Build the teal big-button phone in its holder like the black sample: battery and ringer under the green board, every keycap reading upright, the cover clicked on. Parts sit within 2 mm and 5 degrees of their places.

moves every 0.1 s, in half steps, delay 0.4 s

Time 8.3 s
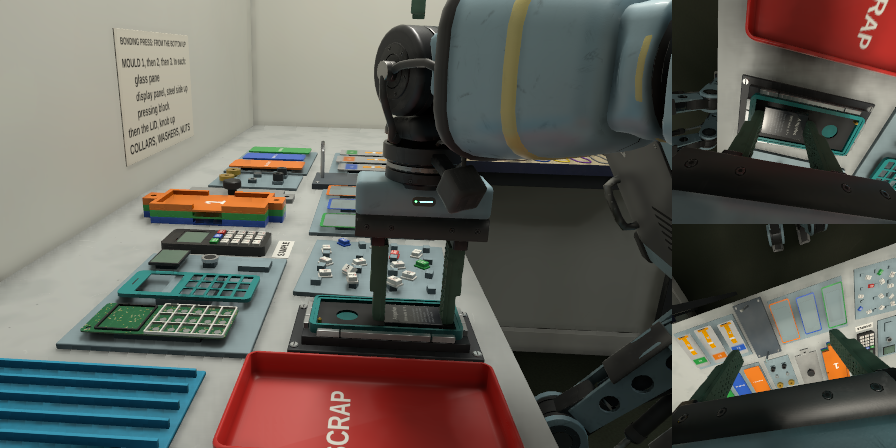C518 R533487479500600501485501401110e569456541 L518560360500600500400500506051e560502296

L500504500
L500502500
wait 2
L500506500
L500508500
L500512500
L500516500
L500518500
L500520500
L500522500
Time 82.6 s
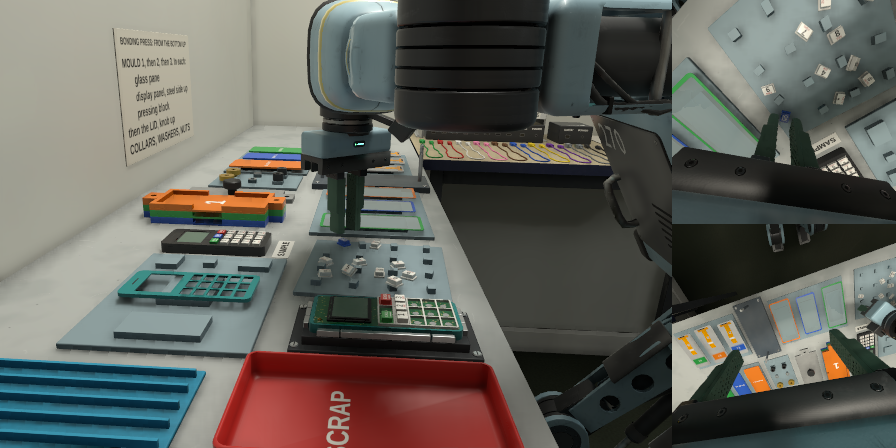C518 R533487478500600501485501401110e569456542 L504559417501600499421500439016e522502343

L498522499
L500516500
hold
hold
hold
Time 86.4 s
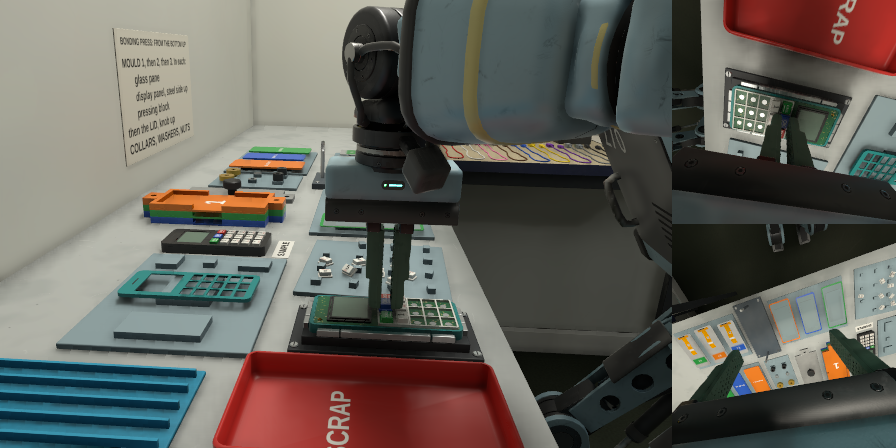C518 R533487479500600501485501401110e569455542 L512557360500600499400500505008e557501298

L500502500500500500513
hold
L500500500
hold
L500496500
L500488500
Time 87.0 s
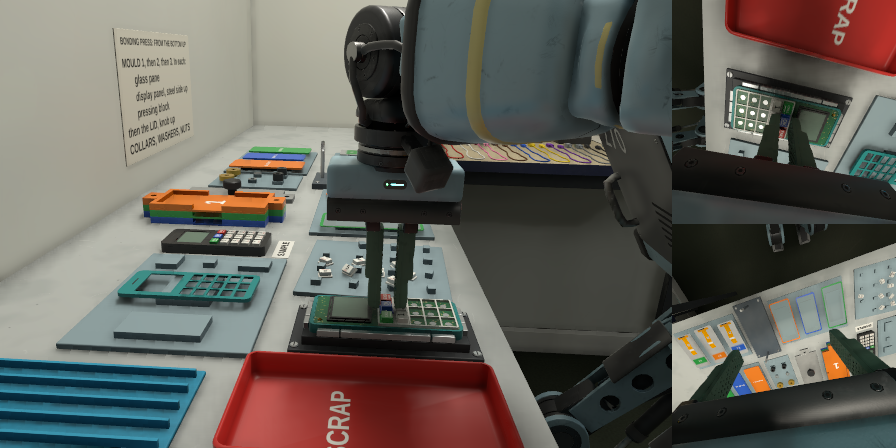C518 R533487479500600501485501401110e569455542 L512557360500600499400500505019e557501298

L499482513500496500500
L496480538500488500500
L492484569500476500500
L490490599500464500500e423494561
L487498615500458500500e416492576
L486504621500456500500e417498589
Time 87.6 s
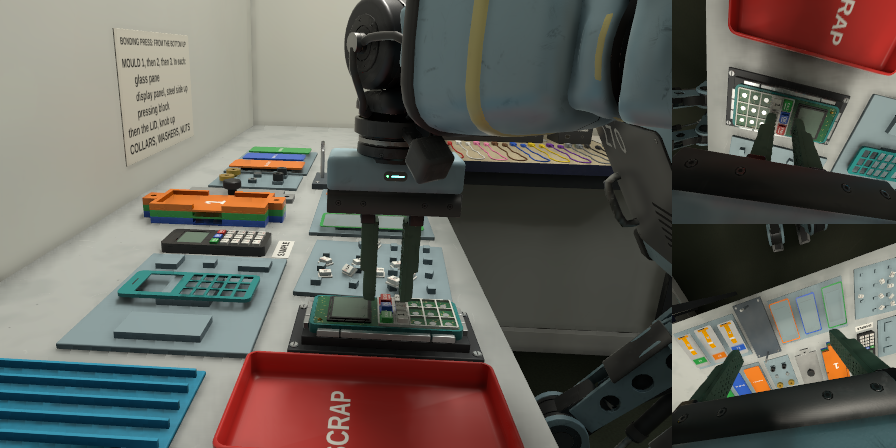C518 R533487478500600501485501401110e569455542 L512555361500600500400500504021e556501298

L487518609502460501500e431506583
L492536584500468500500
L494530550500480500500
L498512523502492501500
L500504504
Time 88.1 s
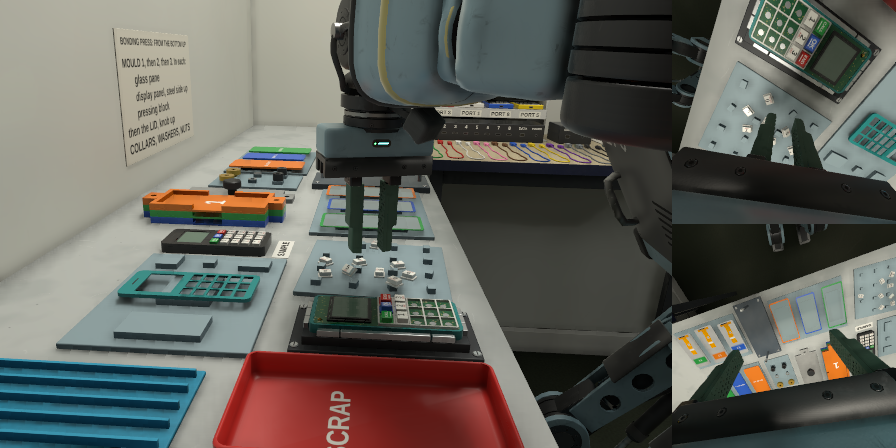C518 R533486479499600501485501401110e570455542 L509553387500600500404500473021e537500315

hold
hold
L500512500
L498522499
L499520497
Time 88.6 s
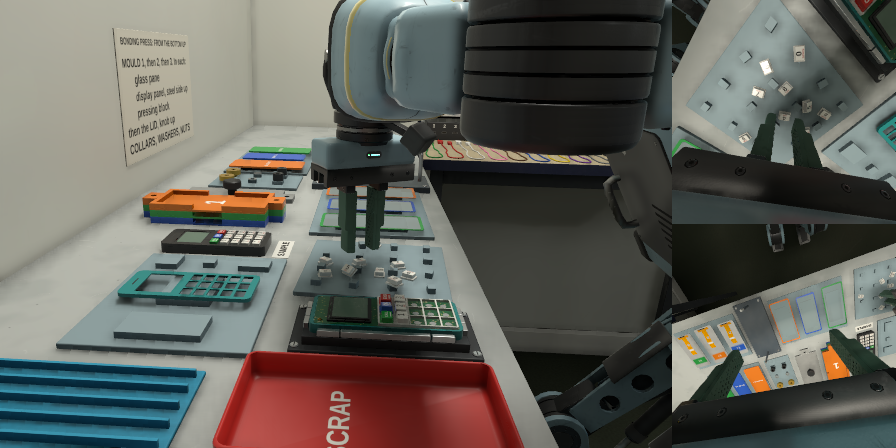C518 R533487478500600501485501401110e569456542 L508558399500600500409500458021e529502326

L500514500
hold
L500502500
hold
hold
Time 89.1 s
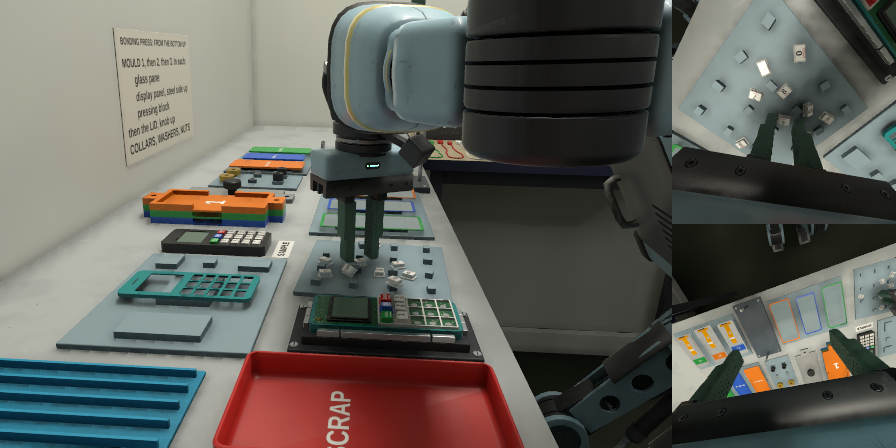C518 R533487479500600501485501401110e569456542 L508562399500600500409500458021e530504325

L500500500500500500488
hold
hold
hold
L500498500
L500488500
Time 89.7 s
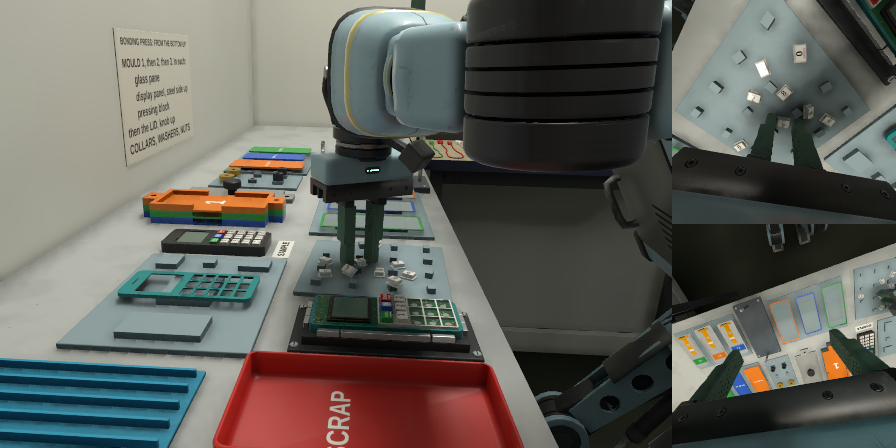C518 R533487479500600501485501401110e569456542 L508563399500600500409500458016e530504325

L502474496500496500500
L506462477500482500500
L513458449500466500500
L521466417500444500500e552480429
L527478394500426500500e572484416
L530492384500418500500e588494409
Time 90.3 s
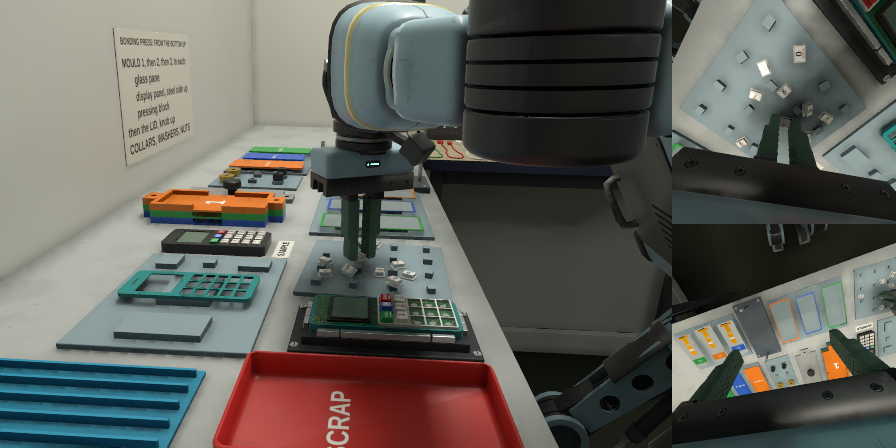C518 R533487479500600501485501401110e569456542 L508560399500600500410500457013e530503325

L530502384499418497500e593504417
L526504395499426497500e588502433
L523508412500436500500e582502447
L518510438500454500500
L509510462500472500500
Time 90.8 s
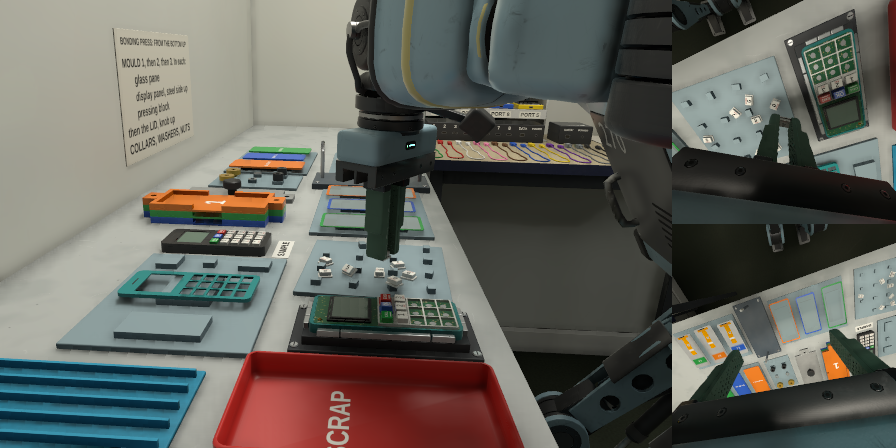C518 R533487479500600501485501401110e569455542 L514553376500600500445500416013e546500306

L504518482498488499500
L500520496
L500514500500500500500
hold
hold
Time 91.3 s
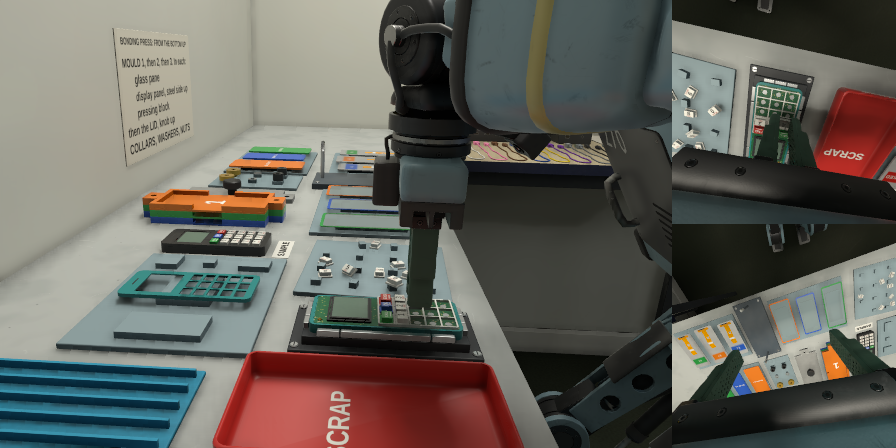C518 R533487478500600501485501401110e570455542 L519555356500600500493501400013e564500294

hold
hold
L499500502
hold
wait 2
L498500499500500500510
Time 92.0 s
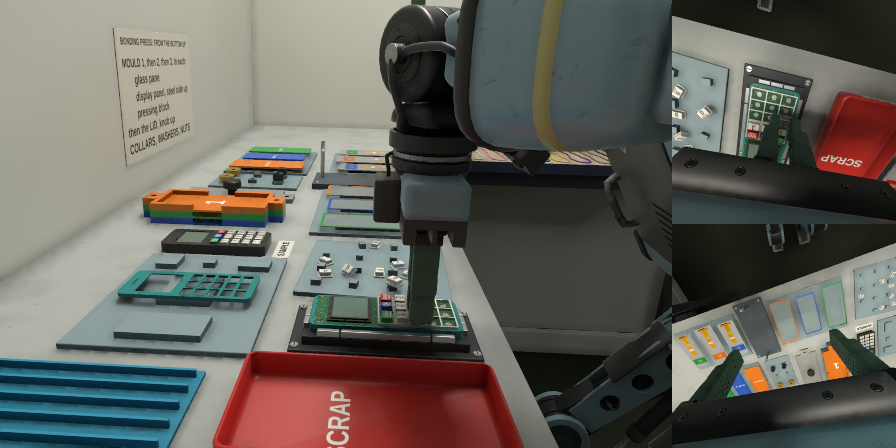C518 R533487479500600501485501401110e569455542 L519557355500600500494500400013e565501293

L498500499500500500508
hold
hold
L502496501
L502490501
L496482514504492495500
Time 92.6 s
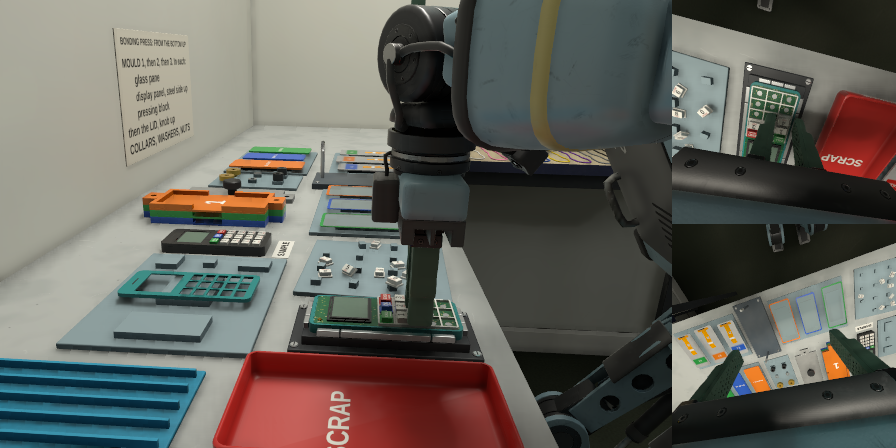C518 R533487479500600501485501401110e569455542 L519557355500600500494500400021e565501294

L486480535511480485500
L474482565519462469500
L464486591524446454500
L459492609524438443500e409508568
L458500615520438437500e411516578
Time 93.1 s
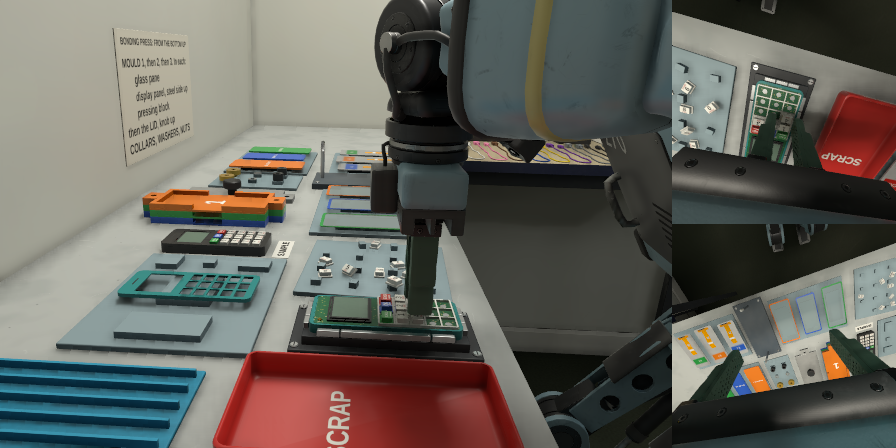C518 R533487478500600501485501401110e569455542 L519555357503600502499502400021e564501294

L461508603514446441500e426522574
L470524579508460453500
L480524548504476471500
L493514519503490488500
L498502504
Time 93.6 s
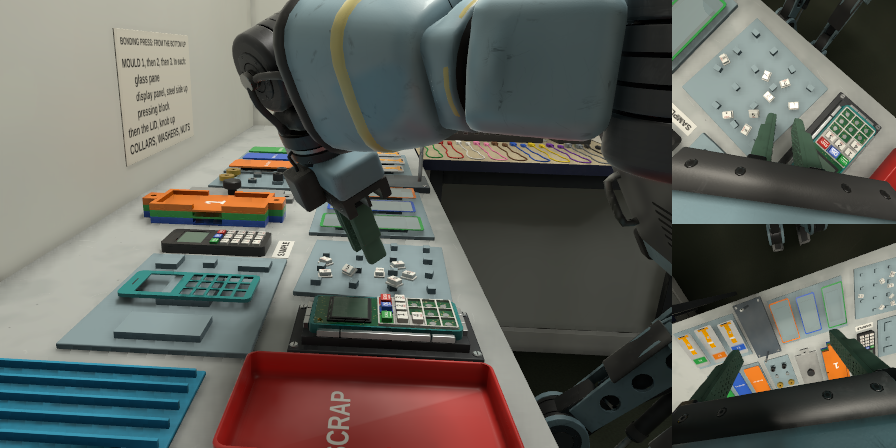C518 R533487479500600501485501401110e570455542 L508553383540586532551508414021e543503309

L501500498500500500500
hold
hold
L500514500
L499526497
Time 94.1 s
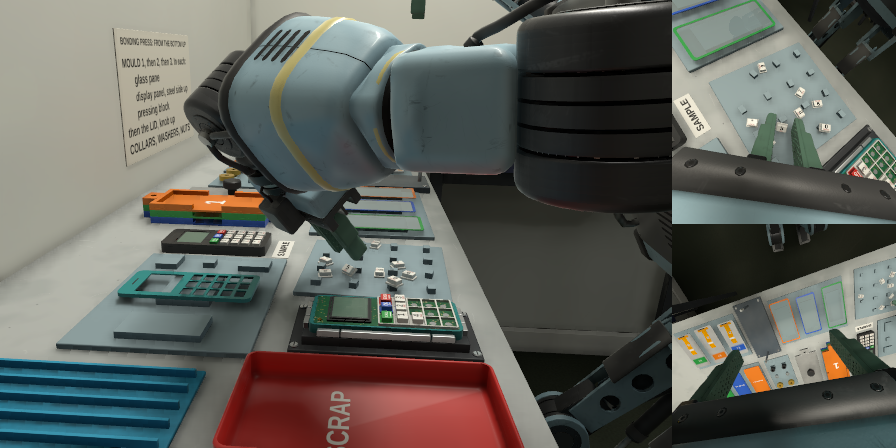C518 R533487478500600501485501401110e569455542 L505556392549577541564500423021e535507318

L499528497
L500520500
L502512501
hold
hold
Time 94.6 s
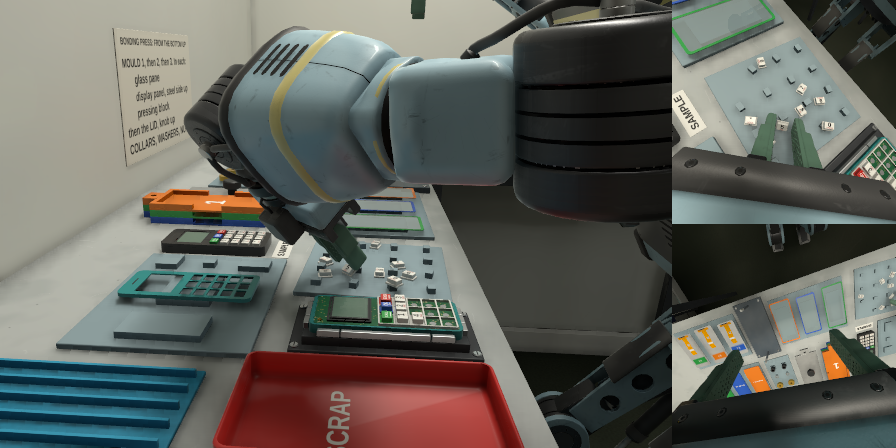C518 R533487479500600501485501401110e569455542 L505560392549577541564500423021e535509318

hold
L498500499500500500489
hold
L500500500
hold
L500492500500500500497
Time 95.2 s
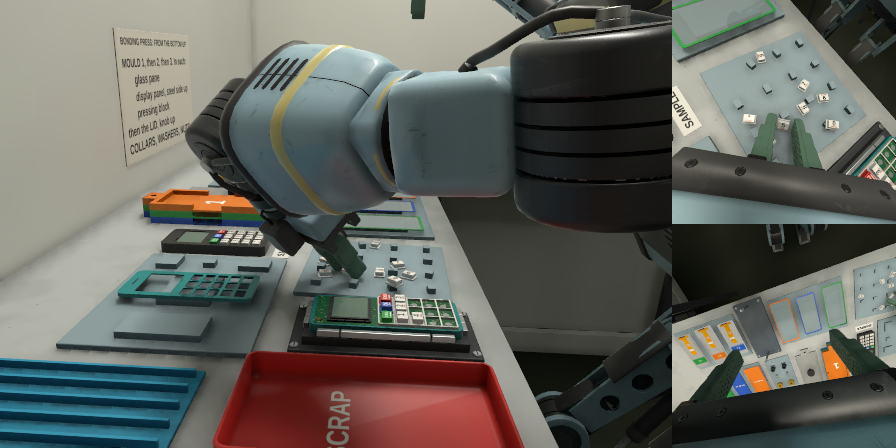C518 R533487479500600501485501401110e569455542 L505562392549577541564500423021e535510319

L500480500500500500497
L500478500500500500497
L500488500500500500506
L500498500
hold
hold
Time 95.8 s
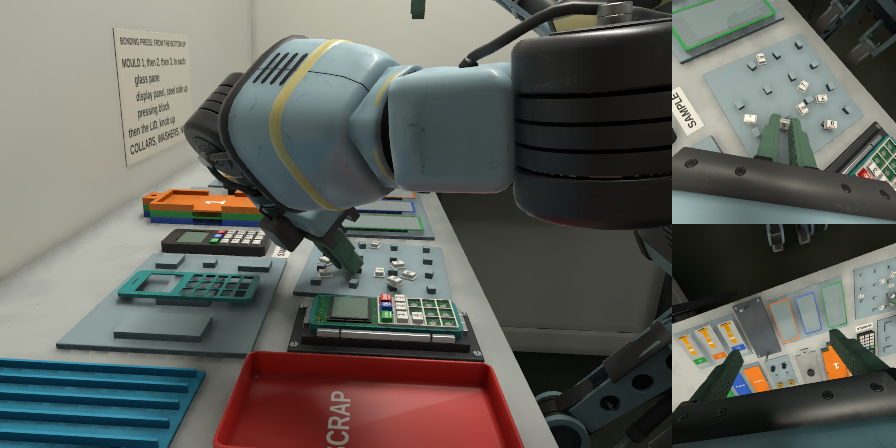C518 R533487479500600501485501401110e569455542 L505560392549577541564500423013e535509318

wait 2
L503486495508518512500
L506474487519538526500
L510472478528562539500e517486477
L513480471535580549500e522486472
L514486469535590554500
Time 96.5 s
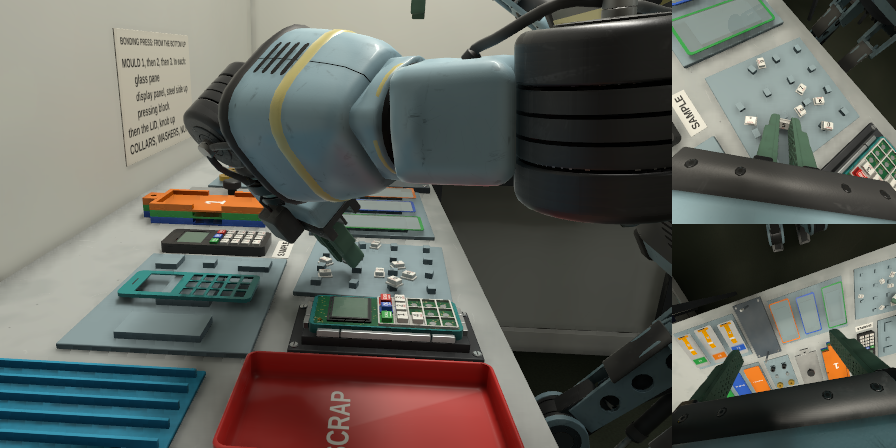C518 R533487479500600501485501401110e569455542 L505558391549577541563501422013e535509318

L514492469533594553500
L514494469530596549500
L512496468527598546500
L512498468524600544500e521492479
L512500468522602543500
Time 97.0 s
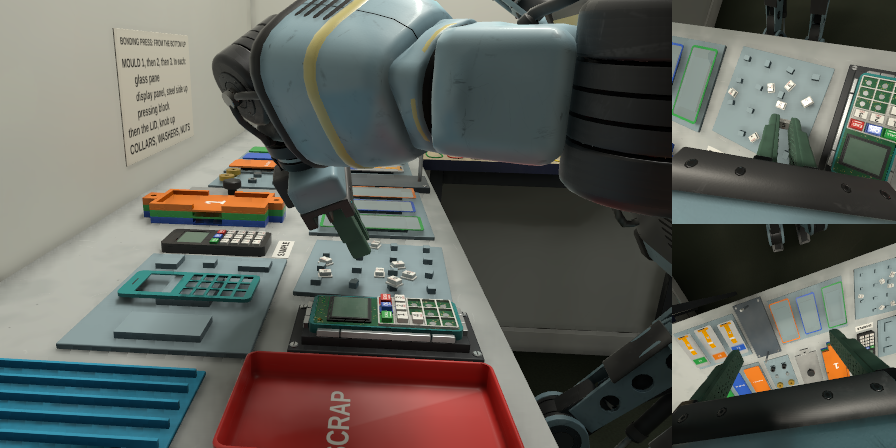C518 R533487479500600501485501401110e569455542 L508553385540585533495538408013e539506313

L514500469519602540500
L514502469515604538500
L512504468515606535500
L512504468511608534500e524494480
L512502468508608530500e524488482
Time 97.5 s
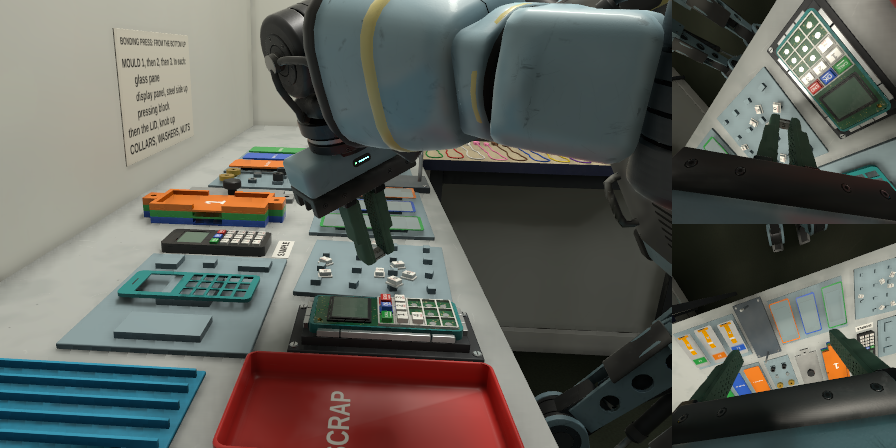C518 R533487479500600501485501401110e569455542 L512552377528593523413534464013e546506306

L514502469504610528500
L514504469501610527500
L512506468498608523500
L511506472496598518500
L511508476493586515500
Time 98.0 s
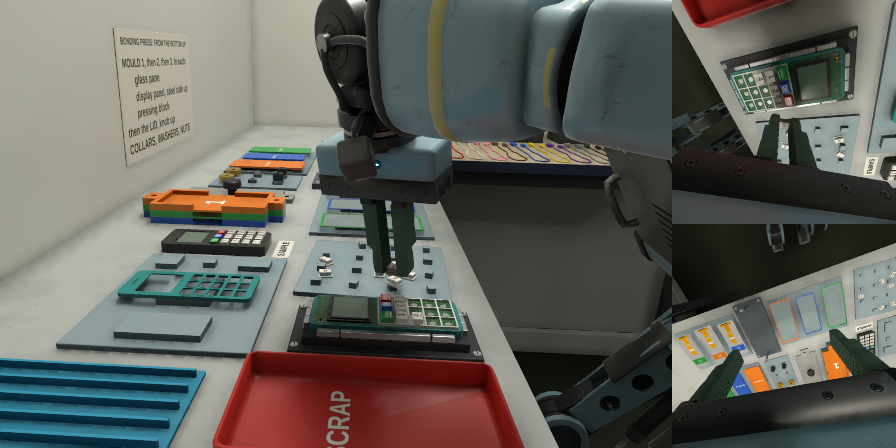C518 R533487479500600501485501401110e569456542 L515552368514598511418505558013e552505301

L508508484495562511500
L503508488497538505500
L502514496499518502500
L500518500
L500514500
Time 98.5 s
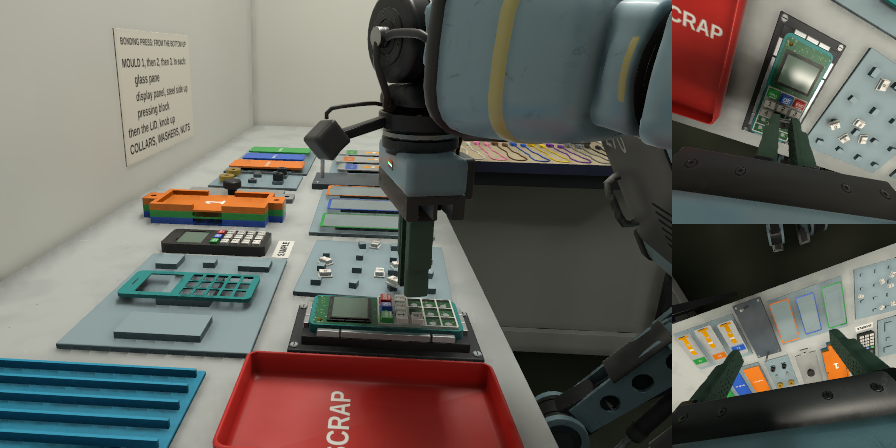C518 R533487479500600501485501401110e569455542 L518554361501600501493499600013e559505297

L500506500500500500500
hold
L500500500
hold
hold
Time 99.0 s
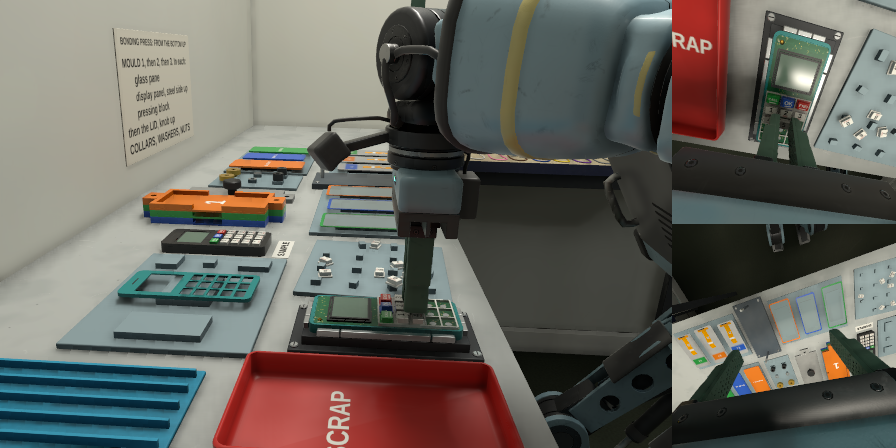C518 R533487479500600501485501401110e569455542 L519557360500600500505500600013e561506296

hold
hold
L499500497
hold
hold
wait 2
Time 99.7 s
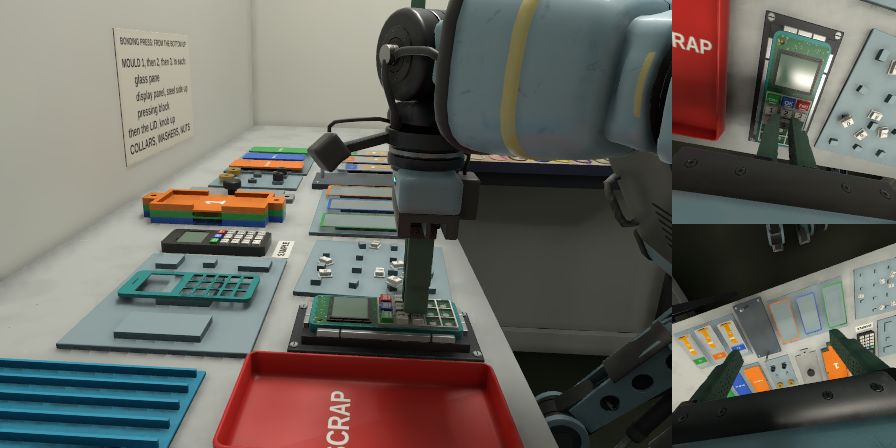C518 R533487479500600501485501401110e569455542 L519557360500600500505500600013e561506296

L500500500498500499500
hold
hold
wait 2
L499500502500500500510
L499500502500500500508
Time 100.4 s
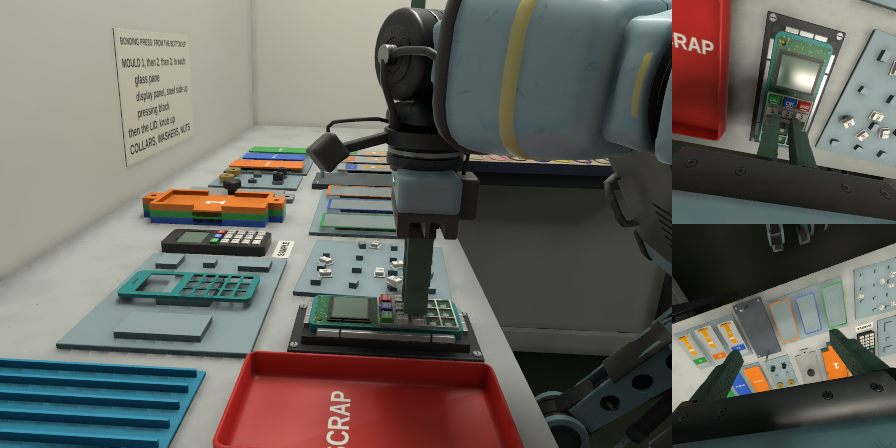C518 R533487479500600501485501401110e569455542 L519557360500600499505501600013e561506296

L500500500
hold
L500496500
L500488500
L500482513500502500500
L498482537500508500500e467494520
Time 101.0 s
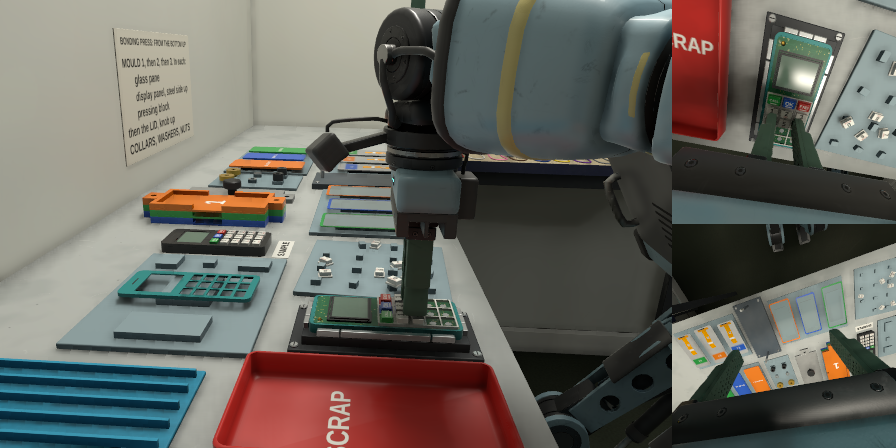C518 R533487479500600501485501401110e569455542 L519557360500600499505501600021e560506296

L495484568500512500500
L492488602500516500500
L491492624500520500500
L491498628500522500500
L491502628502522501500e416508606
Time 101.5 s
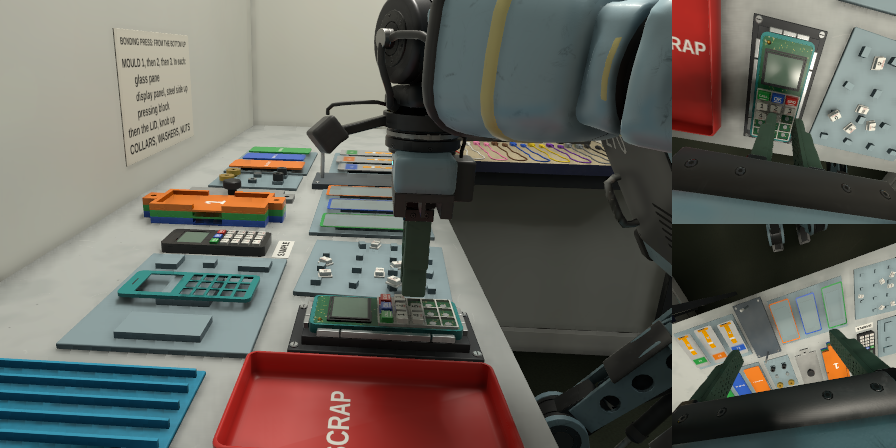C518 R533487478500600501485501401110e569456542 L518554365500600499509501600021e557505298

L491510628502522501500e425504609
L493518616500520500500
L495530592500516500500
L497528558502510501500
L499516526
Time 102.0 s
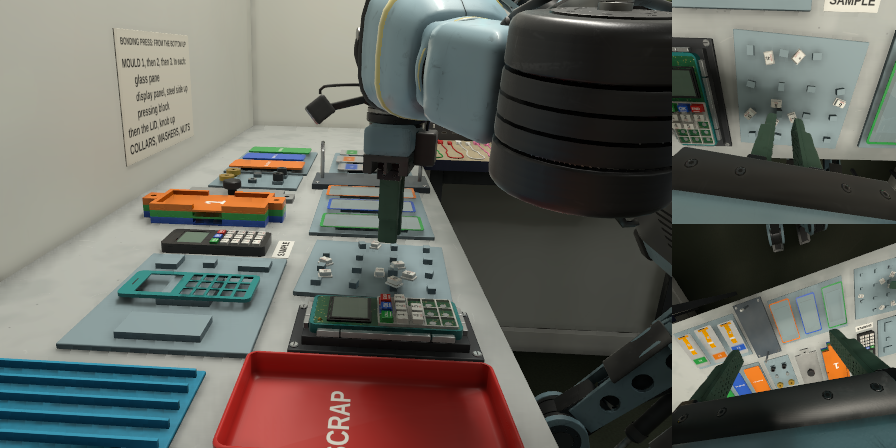C518 R533487479500600501485501401110e569455542 L516553398500600500527500596021e533508320

hold
hold
hold
L501512498
L501522498
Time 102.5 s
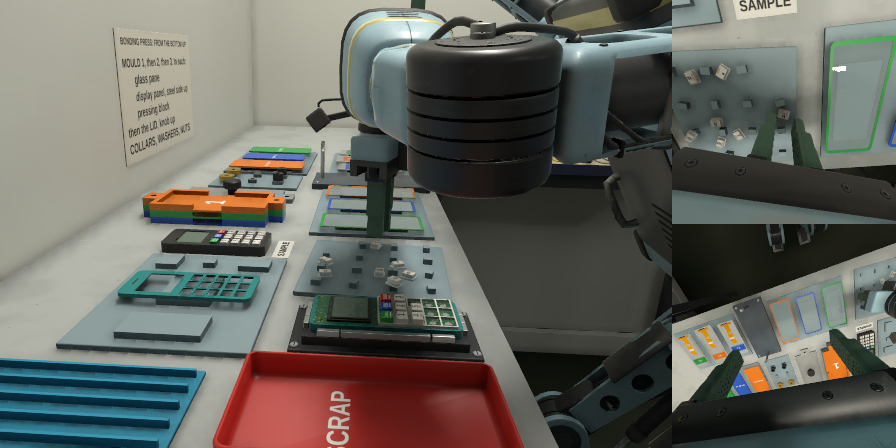C518 R533487479500600501485501401110e569456542 L515558415500600500537500593021e524511339

L500522500
L497514501
hold
hold
hold
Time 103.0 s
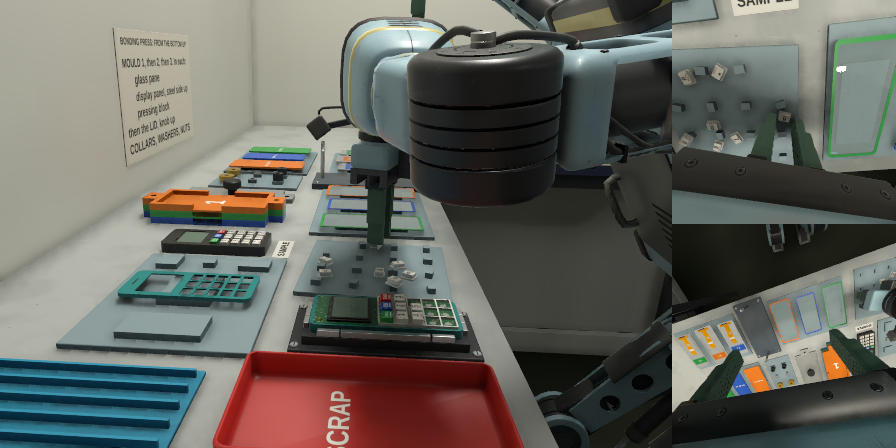C518 R533487479500600501485501401110e569456542 L515561415500600500537500593021e524512339

L500500500500500500489
hold
hold
hold
L500494500
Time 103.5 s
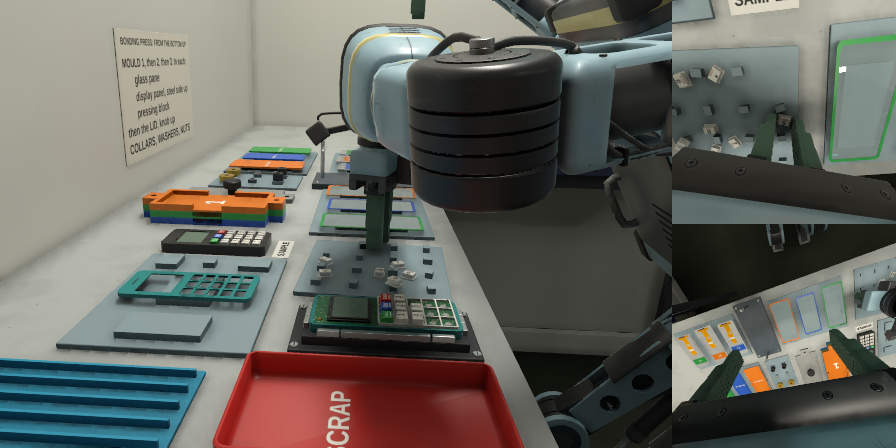C518 R533487479500600501485501401110e569456542 L515563415500600500537500593020e524513339

L500482500
L501470494500488500500
L501466483500468500500
L503470466500440500500
L504478453500412500500e517488457
L505484447500396500500e523488451
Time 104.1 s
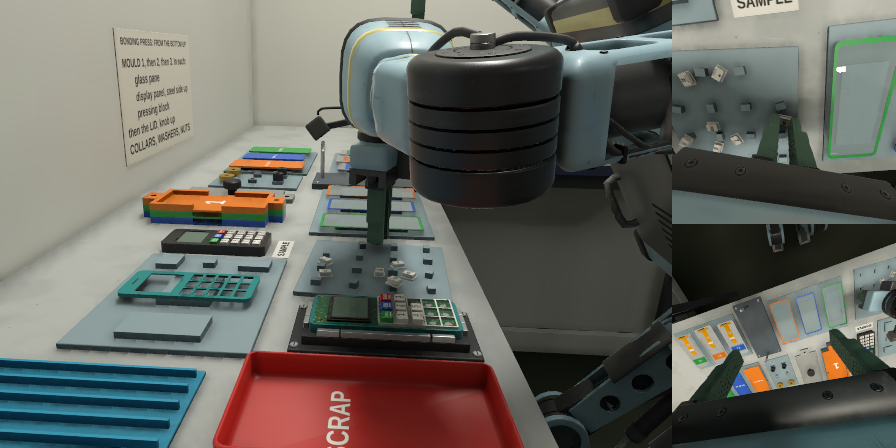C518 R533487479500600501485501401110e569456542 L515560415500600500536500593013e524512339

L505488445500390500500e525492450
L505492445500390500500e527496451
L504494444499388497500e529498452
L504496444501390498500e533496453
L504498444500390500500
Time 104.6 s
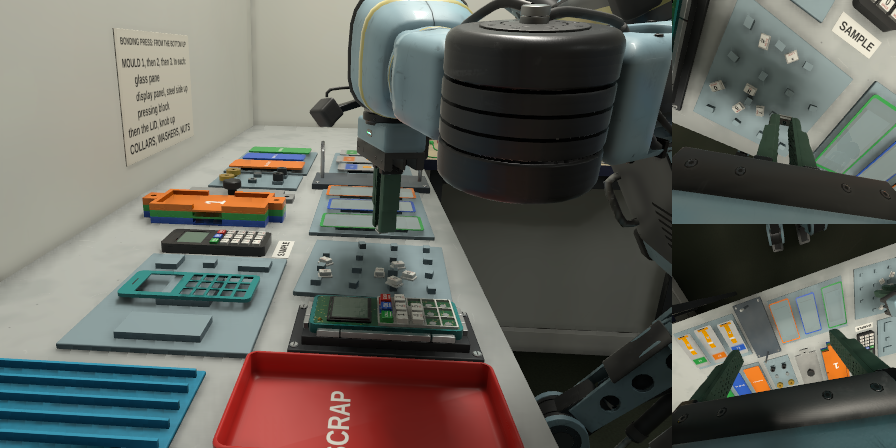C518 R533487478500600501485501401110e570455542 L516553404500600500466499594013e527509330

L504500444498390499500
L505502445498390499500
L505502445500390500500
L504502444500388500500e543490454
L504502444500388500500
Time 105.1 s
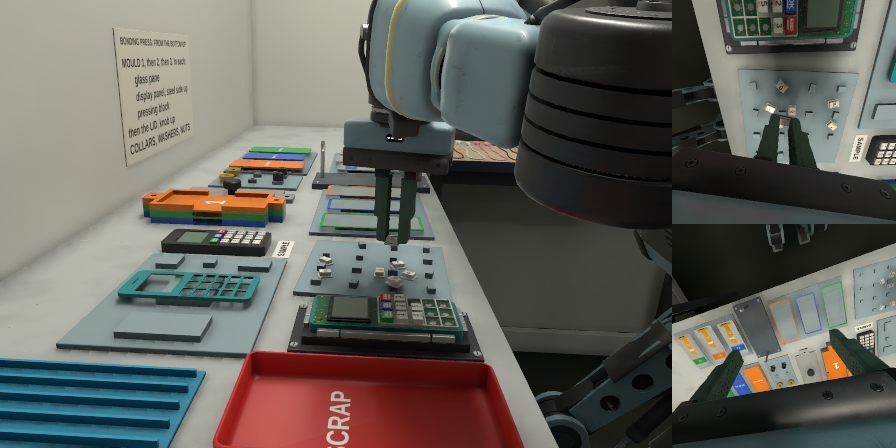C518 R533487479500600501485501401110e570455542 L517552389500600500402500521013e536508317

L504502444500390500500
L505504447500398500500
L504506453500406500500
L503508464500426500500
L502508477500450500500
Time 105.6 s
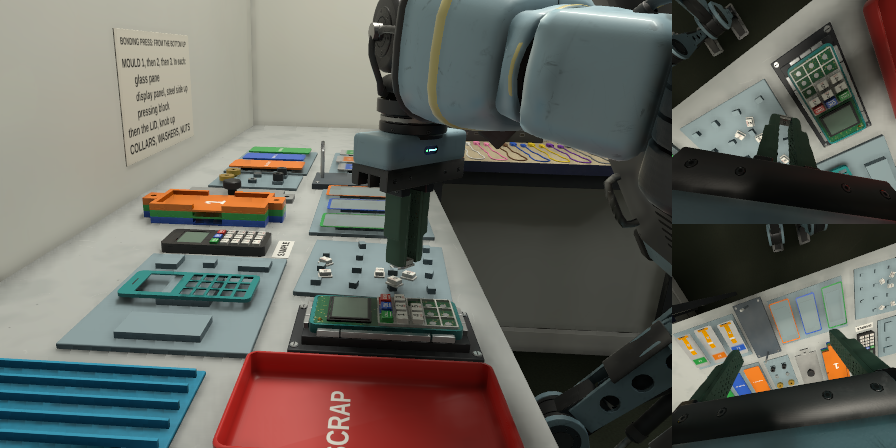C518 R533487479500600501485501401110e569456542 L518553374500600500431500427013e547507305

L500512487500474500500
L500518496500490500500
L500518500
hold
L500502500500500500500
